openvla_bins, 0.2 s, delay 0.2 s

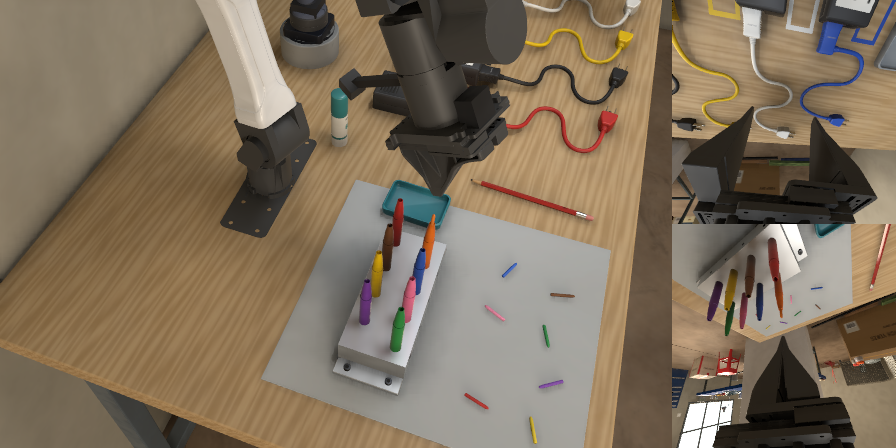R 106 -40 684, 37 79 50, 64 -60 47, 0. L 430 -479 1114, 4 58 82, 40 -76 52, 75. Camera 695, 0 -61 -79

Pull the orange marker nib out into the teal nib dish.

129 130 130 128 128 128 51 128 128 128 128 128 128 255
